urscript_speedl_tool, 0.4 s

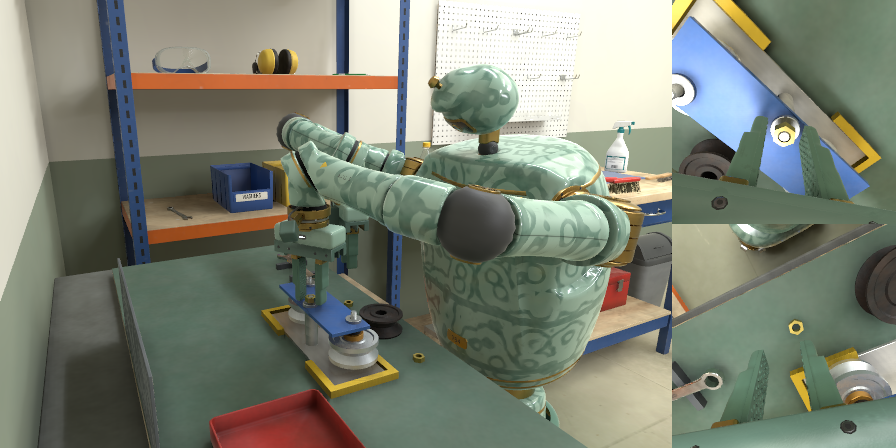R 26 331 958, 1 100 0, 27 0 -96, 29. L -43 329 775, 0 100 0, -86 0 51, 29. Base. Camera 446, 0 26 97, 100 0 0

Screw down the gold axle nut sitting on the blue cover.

speedl(in_tool([0.000, 0.000, 0.000, 0.00, 0.00, 0.00]), a=5) # right
rq_move(188) # right
speedl(in_tool([0.000, 0.000, 0.000, 0.00, 0.00, -2.25]), a=5) # left
rq_move(187) # left
set_base([0.000, 0.000, 0.000])
